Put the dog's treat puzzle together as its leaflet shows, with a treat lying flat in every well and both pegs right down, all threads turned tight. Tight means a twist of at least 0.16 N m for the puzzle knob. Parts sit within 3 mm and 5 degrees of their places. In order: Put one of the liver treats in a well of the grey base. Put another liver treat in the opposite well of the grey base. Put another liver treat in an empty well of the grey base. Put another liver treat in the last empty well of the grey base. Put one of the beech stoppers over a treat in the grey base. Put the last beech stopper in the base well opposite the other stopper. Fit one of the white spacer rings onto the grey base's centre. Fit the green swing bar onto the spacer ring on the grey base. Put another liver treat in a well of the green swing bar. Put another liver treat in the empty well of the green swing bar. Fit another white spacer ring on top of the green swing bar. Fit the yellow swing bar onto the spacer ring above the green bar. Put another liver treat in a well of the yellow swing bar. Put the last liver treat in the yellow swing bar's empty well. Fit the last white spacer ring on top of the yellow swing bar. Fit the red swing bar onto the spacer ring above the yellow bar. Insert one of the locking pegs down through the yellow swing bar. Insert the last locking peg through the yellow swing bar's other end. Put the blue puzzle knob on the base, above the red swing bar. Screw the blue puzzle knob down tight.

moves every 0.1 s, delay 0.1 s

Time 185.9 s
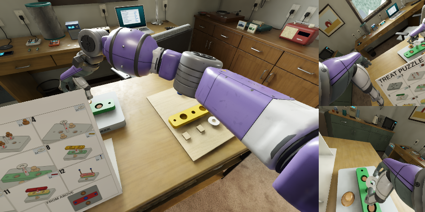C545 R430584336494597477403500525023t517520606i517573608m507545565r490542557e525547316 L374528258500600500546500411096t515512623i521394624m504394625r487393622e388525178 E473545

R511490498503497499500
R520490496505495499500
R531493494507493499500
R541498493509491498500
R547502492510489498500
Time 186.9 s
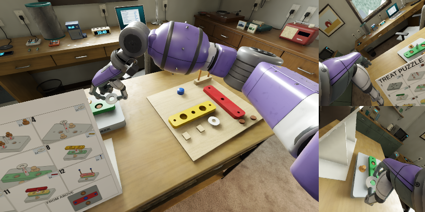C545 R468583330499600507400500496023t517520606i517573608m507545565r490542557e567548317 L374528258500600500546500411096t515512623i521394624m504394625r487393622e388525178 E473545

R552511491511489501500
R553512490511489501500
R551512490510488502500
R551513491510488502500
R551514492511489503500
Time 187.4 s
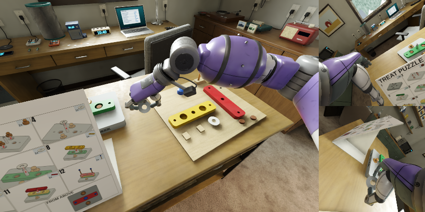C545 R495589325492596527403499474023t517520606i517573608m507545565r490542557e597546303 L374528258500600500546500411096t515512623i521394624m504394625r487393622e388525178 E473545

R550515492510489503500
R547517492509489503500t501503499i500496499
R541519493509490504500i500497499m500500501r500500501
R530520495507492503500t501502499
R519520497505495502500t500502500m500499502r500500502
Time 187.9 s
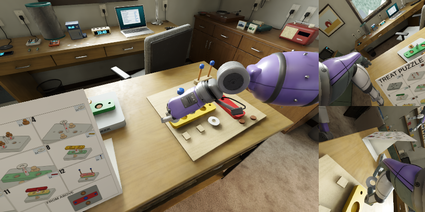C545 R520598322479588542410500456023t518520606i517573608m507545565r490542558e615536284 L374528258500600500546500411096t515512623i521394624m504394625r487393622e388525178 E473545

R509517499r500499502
R503513500501499500500
R500508500
hold
hold
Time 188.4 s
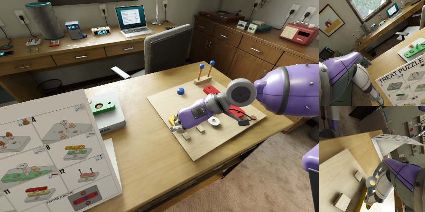C545 R523605321476587544412500453023t518520607i517573608m507544567r490541560e616536283 L374528258500600500546500411096t515512623i521394624m504394625r487393622e388525178 E473545

hold
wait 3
R500504498
R500508497t499502499m500500501
R500510498
R501509500
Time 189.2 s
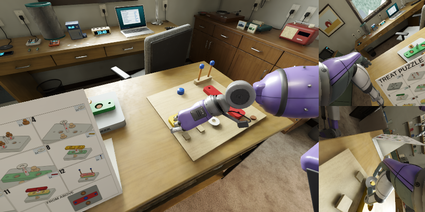C545 R523607321477587544412500453023t518520607i517573608m507544567r490541560e615537283 L374528258500600500546500411096t515512623i521394624m504394625r487393622e388525178 E473545

R501506500
R501503499
R501500497498500499500
R502499496496500498500
R502498496493500497500
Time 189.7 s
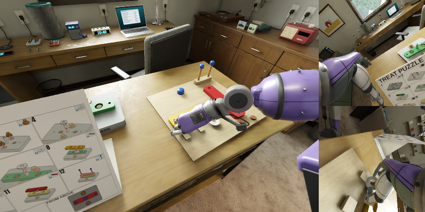C545 R523609320477588542412500453023t517520607i517573608m506544568r490541560e615537283 L374528258500600500546500411096t515512623i521394624m504394625r487393622e388525178 E473545

R503497496491500495500
R503498495489499494500
R502499495488499494500
R502499496488500493500
R502500496488500493500
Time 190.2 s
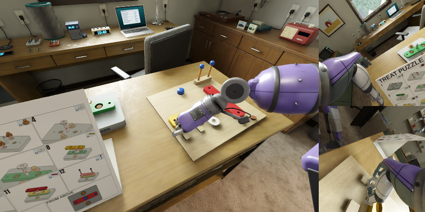C545 R525609316486596525412500452023t517520607i517573608m506544568r490541560e613539287 L374528258500600500546500411096t515512623i521394624m504394625r487393622e388525178 E473545

R502501496487500493500
R502502496488500493500
R502503497488500493500t500502500i500498500e490506512
R502504498488500493500
R501505499490500494500i500498500
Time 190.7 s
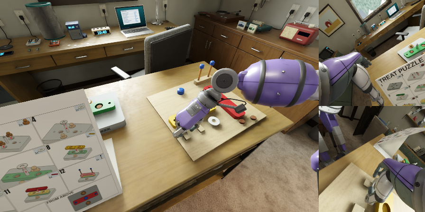C545 R527609314500600500412500452018t517523606i517569607m507544566r490541560e608543293 L374528258500600500546500411096t515512623i521394624m504394625r487393622e388525178 E473545

Rt500502500i500498500
R502505499t500502500i500498500m500500502
R500500500500500500500t500502500i500498500m500500502
Rt500502500i500498500r500501499
Rt500502500i500498500
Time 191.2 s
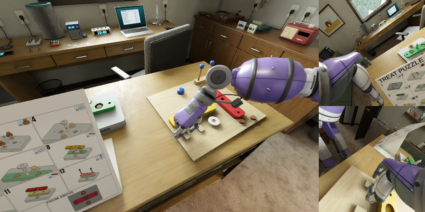C545 R527608313502600496412500452015t517526606i517567607m507544566r490541560e607544294 L374528258500600500546500411096t515512623i521394624m504394625r487393622e388525178 E473545

Rt500502500i500498500
Rt500503500i500498500m500501500
Ri500498500m500501500
Rt501502500i500498500m499500500
Rt501502499i500498500m500499500
Rt501502499i501498500
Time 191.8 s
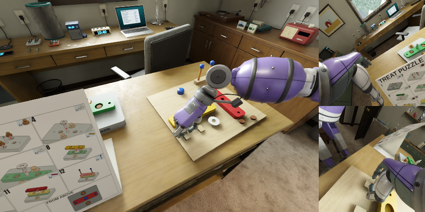C545 R527608313502600496412500452009t517530606i518563607m506545566r490542559e607544294 L374528258500600500546500411096t515512623i521394624m504394625r487393622e388525178 E473545

Ri500498500
Rt500502500i500498500m500500501
Rt500502500i500498500
Rt500502500i500498500
Rt500502500i500498500
Rt500502500i500498500
Rt500502500
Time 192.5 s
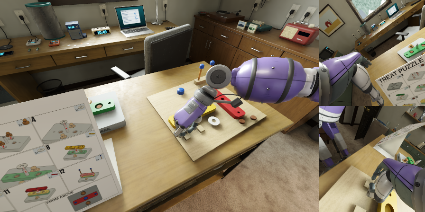C545 R527608313502600496412500452002t518534605i518558607m506544566r490542559e607544294 L374528258500600500546500411096t515512623i521394624m504394625r487393622e388525178 E473545

Rt500502500i500498500
hold
Rt500502500i500498500
Ri500498499
hold
Rt500502499i500498499
Ri500499500
Rt500501500i500499500
Rt500501500i500499500
Rt500500501
Rt499493503i499507502m500500502r500499502
Rt498483504i497517503r500499505
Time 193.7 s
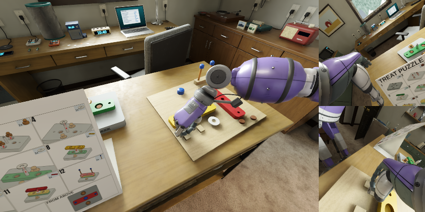C545 R527608313502600496412500452000t518537606i519556607m507544566r490542559e607544294 L374528258500600500546500411096t515512623i521394624m504394625r487393622e388525178 E473545

Rt497479502i497520502m500500507r500499506
Ri498517500m500500508r500499505
Rt500491499m500500508
Rm499499507
Rm499501506
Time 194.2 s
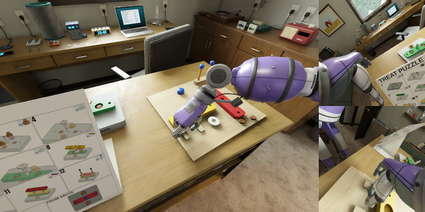C545 R526608313501600497412500452030t516515608i516578608m507543571r490540566e607544294 L374528258500600500546500411096t515512623i521394624m504394625r487393622e388525178 E473545

Rm499501506
Rm500501506
Rm500501506
Rm500501507
hold
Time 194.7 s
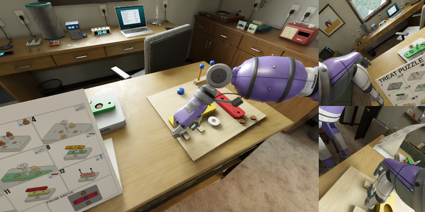C545 R526607313501600497412500452031t516515608i516579608m506543573r490540566e607544294 L374528258500600500546500411096t515512623i521394624m504394625r487393622e388525178 E473545

R501505500
R502506499
R502506498
R503506496m500502506
R503506496
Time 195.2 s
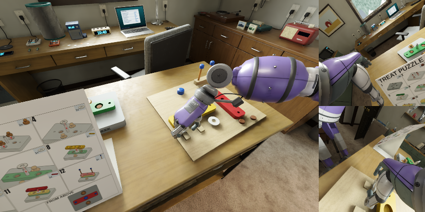C545 R527607313501600497412499452031t516515608i516579608m506543573r490540566e608543293 L374528258500600500546500411096t515512623i521394624m504394625r487393622e388525178 E473545

R503507495
R504507495
R502502496m500499498
R501501497m500499496
Rm500499496
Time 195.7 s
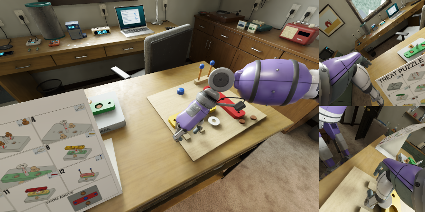C545 R528609310502600496412500452031t516515608i516579608m506544577r490540566e609543292 L374528258500600500546500411096t515512623i521394624m504394625r487393622e388525178 E473545

hold
Rm500500499
hold
hold
R500500500
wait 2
R500495500
R500488500498500499500
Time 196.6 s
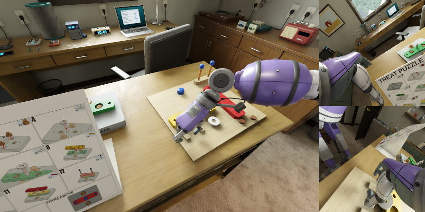C545 R528609310502600496412500452031t516515608i516579608m506544575r490540566e609543292 L374528258500600500546500411096t515512623i521394624m504394625r487393622e388525178 E473545

R500480502497500498500
R501475505496500498500
R502476514495500497500
R503482522494500497500
R503486529494500497500
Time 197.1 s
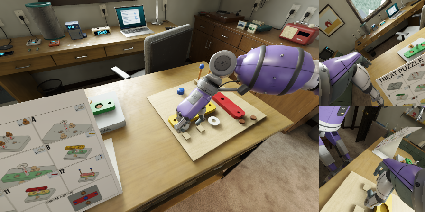C545 R529597317506599487412499452031t516515608i516579608m506544575r490540566e606543295 L374528258500600500546500411096t515512623i521394624m504394625r487393622e388525178 E473545

R503490530495500497500
R503493524496500497500
R502496515
R501498507499500499500
hold
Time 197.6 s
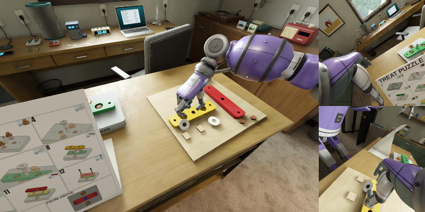C545 R531594326509598482412500452031t516515608i516579608m506544575r490540566e600545301 L374528258500600500546500411096t515512623i521394624m504394625r487393622e388525178 E473545

hold
hold
Rt500499503i499503505
Rt501492512i498512513
Rt502483515i499521515
Rt499477511i501521509
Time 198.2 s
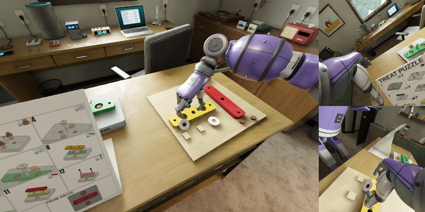C545 R531594326510598482412500452054t518502622i514598624m506544575r490540566e600545301 L374528258500600500546500411096t515512623i521394624m504394625r487393622e388525178 E473545

Rt498482504
Ri501504500
Ri500501500
hold
Rt500506501i500497501
R499502500499500499500t500511501i500492501
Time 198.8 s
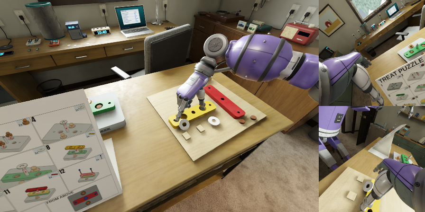C545 R531594326510598482412500452069t515490624i515605624m506544575r490540566e600545301 L374528258500600500546500411096t515512623i521394624m504394625r487393622e388525178 E473545

R498503500497500499500t500512501i500489502
R497505500496500498500t500512500i500487500
R496507499494500497500t500512500i500488500
R495508499493500496500t500505500i500490500
R494509499492500495500t500505500i500495500
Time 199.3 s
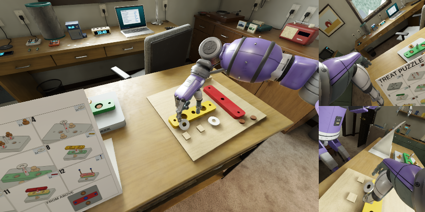C545 R529597325514595473412499453041t516508625i515585626m506544575r490540566e595547304 L374528258500600500546500411096t515512623i521394624m504394625r487393622e388525178 E473545

R494510499492500495500t500504500m500500499e486504509
R494509499492500495500t500507500i500496500m500500497r500500497
R495508500493500496500t500499500i500499500m500499500r499500500
R496508499494500497500t500498500i500501500m500500501r500500501
R498509499
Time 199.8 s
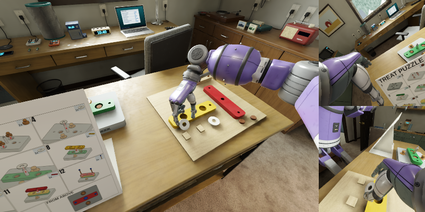C545 R526602324522589459412500452038t516510625i515583626m506543574r490540566e588550308 L374528258500600500546500411096t515512623i521394624m504394625r487393622e388525178 E473545

R499510500
R500510500
R500509500
R500508500
R500506500
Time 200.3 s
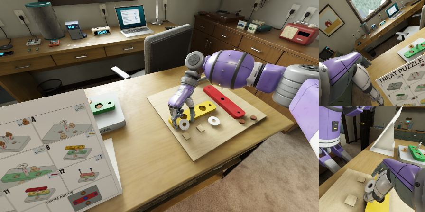C545 R526606324522589459412500452038t516510625i515583626m506544574r490540566e587552308 L374528258500600500546500411096t515512623i521394624m504394625r487393622e388525178 E473545

R500504500
R500503501t499500500
hold
hold
Rt497500500
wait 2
Rt498504500i500495500
hold
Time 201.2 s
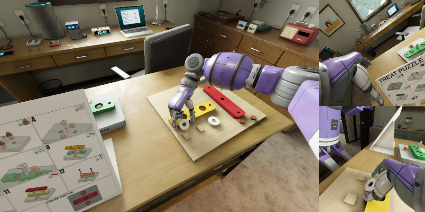C545 R526607324522589459412500453038t517510625i515583626m506544574r490540566e587553308 L374528258500600500546500411096t515512623i521394624m504394625r487393622e388525178 E473545

hold
Rt499503500i500495500
Rt499504500i500495500
Ri500495500
Rt499504500i500495500
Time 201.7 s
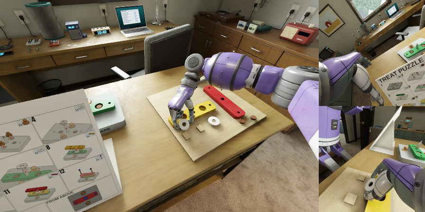C545 R526607324522589459412500453029t517515625i515575626m506544574r490540566e587553308 L374528258500600500546500411096t515512623i521394624m504394625r487393622e388525178 E473545

Rt498504500i499495500
Rt498501500i499497500
Rt499505499i500496499m500500499r500500499
Rt499507499i501494499m500500497r500500497
Rt499505499i501496499
Rt499506499i501494499m500500497r500500497
Rm500500497r500500497
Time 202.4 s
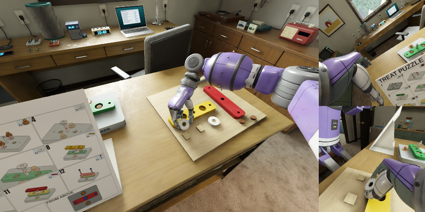C545 R526607324522589459412500453025t516518625i515572625m506544571r490540563e587553308 L374528258500600500546500411096t515512623i521394624m504394625r487393622e388525178 E473545

Rm500500497r500501498
hold
hold
R500498499
R501496499
R501494499
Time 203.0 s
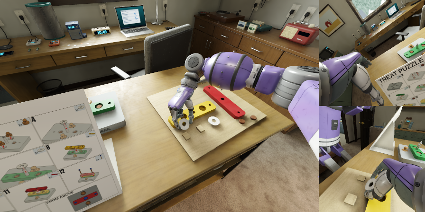C545 R526607324522589459412500452025t515518624i515572625m506544568r490541561e587553308 L374528258500600500546500411096t515512623i521394624m504394625r487393622e388525178 E473545

R501492499500501500500
R500490499504502502500
R500488499508502504500
R500487501511502506500
R498487504513503507500
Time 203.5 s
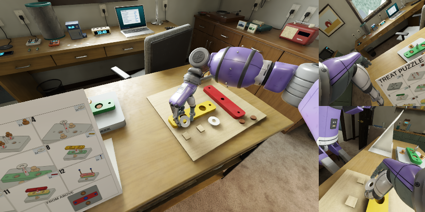C545 R526601324516594469411500455025t515518624i515572625m506544568r490541561e593549305 L374528258500600500546500411096t515512623i521394624m504394625r487393622e388525178 E473545

R496490507513503507500t501505499r500500499
R495493509514503507500
R495497511514504506500
R495499511513504506500
R494500511513503506500
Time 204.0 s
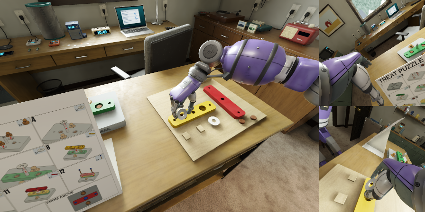C545 R523598331502600495408500462025t516518624i515572625m506544568r490541560e600546301 L374528258500600500546500411096t515512623i521394624m504394625r487393622e388525178 E473545

R494501511514503506500
R493501511515503506500
R494501511515504506500
R494501511514504506500
R494501511515503505500
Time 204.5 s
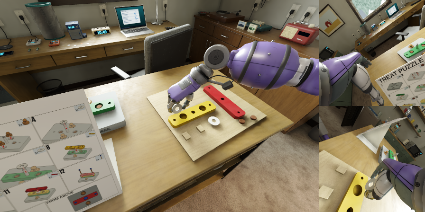C545 R519599337493598520406500467025t516518624i515572625m506544568r490541560e604545297 L374528258500600500546500411096t515512623i521394624m504394625r487393622e388525178 E473545

R493502511515503505500
R493502511514503505500
R494501511514503505500
R494502511515504504500e505495496
R494503511515504504500
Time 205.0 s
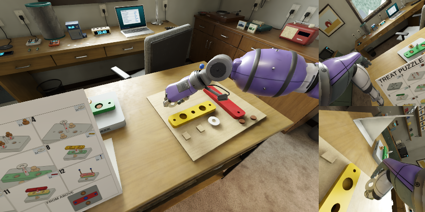C545 R515599346487586549403500474025t516518624i515572625m506544568r490541560e606543294 L374528258500600500546500411096t515512623i521394624m504394625r487393622e388525178 E473545

R493504511515503504500
R494509509515503504500
R495511507515503504500
R497512504513503503500
R498511501511502503500
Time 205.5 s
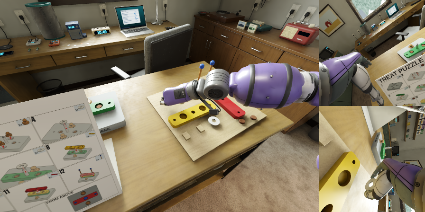C545 R513603350485571569402500479025t516518624i515572625m506544568r490541560e607546293 L374528258500600500546500411096t515512623i521394624m504394625r487393622e388525178 E473545

R499506500507501502500
hold
hold
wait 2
R501503500
R501505500
